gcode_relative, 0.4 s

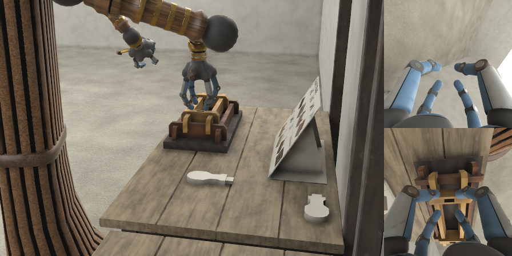R 501 186 940, 5 6 -100, -39 92 3, 62, tips 0 -41 178, 39 -1 178, -1 41 178, -41 1 178. L 302 926 979, 26 81 -53, -76 51 40, 51, tips 0 35 179, 36 0 179, 0 -36 179, -35 0 179. Base. Camera 294 -1710 1500, 9 94 -33, 100 -9 0

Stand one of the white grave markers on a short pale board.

T1 G91 G1 X-4.6 Y-37.9 Z34.2 A9.9 B-5.6 C-11.8 S91.3
T1 M100 (thumb) 0.0 -6.3 0.5
T1 M100 (index) 6.6 0.1 0.2
T1 M100 (middle) 0.4 3.6 0.3
T1 M100 (ring) -3.9 -0.5 0.3
T2 G91 G1 X-0.1 Y-0.3 Z0.4 A0.0 B0.0 C0.0 S51.5
